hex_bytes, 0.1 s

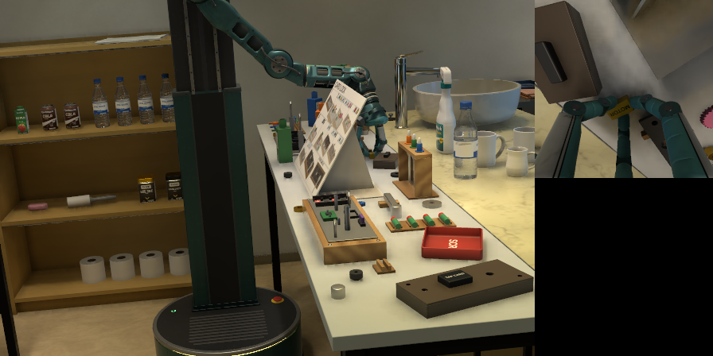R 305 531 2201, 0 100 0, -48 0 88, 22, tips 0 -20 152, 16 9 152, -16 9 152. Base. Camera 1373, -2 26 97, 100 7 0

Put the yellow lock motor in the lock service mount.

800801779800800800F32800800800800800800800800800800800800
